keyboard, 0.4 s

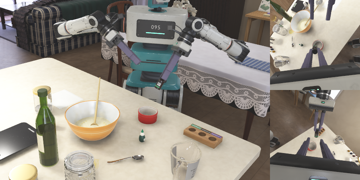R 28 495 1316, 72 62 -31, -12 -33 -94, 46. L 148 545 1271, -46 85 -26, -7 26 96, 21. Base. Camera 749, 2 44 90, 100 -4 0

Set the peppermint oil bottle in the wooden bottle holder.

R> a4 r4 w2 L> d38 f36 s25 i13 q30 l6 x21
